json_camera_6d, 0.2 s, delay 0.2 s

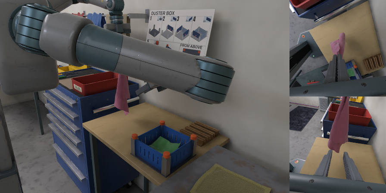R -14 -25 1035, -56 32 77, 74 -23 63, 35. L -131 -206 1106, 6 97 23, 90 -15 40, 2. Base. Camera 1428, 1 -93 -36
{"right": {"position": [-0.014, -0.025, 1.035], "rotation": [-0.379, -0.920, 0.104, 0.740, -0.233, 0.631], "gripper": 0.035}, "left": {"position": [-0.131, -0.206, 1.106], "rotation": [-0.422, -0.190, 0.886, 0.905, -0.149, 0.399], "gripper": 0.002}, "base": [0.000, 0.000, 0.000]}

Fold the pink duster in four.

{"right": {"position": [-0.014, -0.023, 1.034], "rotation": [-0.379, -0.919, 0.105, 0.740, -0.233, 0.631], "gripper": 0.035}, "left": {"position": [-0.131, -0.207, 1.106], "rotation": [-0.423, -0.190, 0.886, 0.905, -0.149, 0.399], "gripper": 0.005}, "base": [0.000, 0.000, 0.000]}
